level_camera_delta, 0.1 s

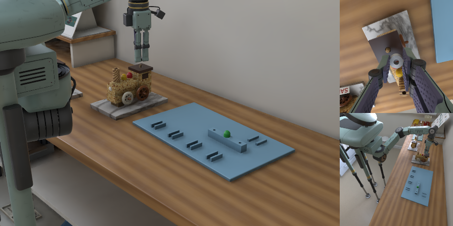R -94 463 1494, 0 100 0, 39 0 -92, 20. Base. Camera 632, 0 41 91, 100 -1 0

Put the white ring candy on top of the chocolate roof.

R500500503500500500497
